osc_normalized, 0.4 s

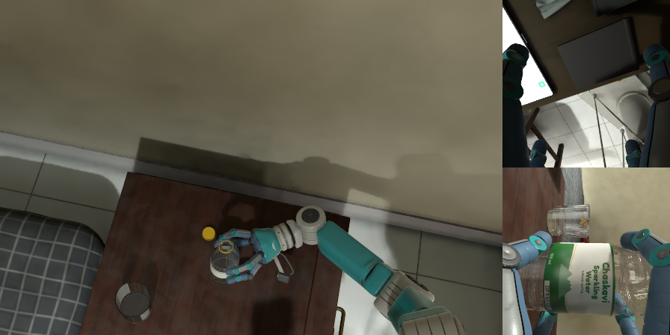R 314 -616 529, 98 18 -6, 17 -69 70, 79, tips 0 -50 123, 50 0 123, 0 43 123, -44 0 123. L 414 -60 726, 0 0 -100, 0 -100 0, 126, tips 0 73 123, 73 0 123, 0 -73 123, -73 0 123. Camera 445 -139 2088, -14 -40 -91, -97 22 5

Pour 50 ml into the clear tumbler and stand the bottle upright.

[-0.021, 0.010, -0.048, 0.011, -0.008, -0.010, -0.03, 0.000, 0.000, 0.000, 0.000, 0.000, 0.000, 0.000, 0.000, 0.000, 0.000, 0.000, 0.000, 0.000, 0.000, 0.000, 0.000, 0.000, 0.000, -1.00, 0.000, 0.000, 0.000, 0.000, 0.000, 0.000, 0.000, 0.000, 0.000, 0.000, 0.000, 0.000]
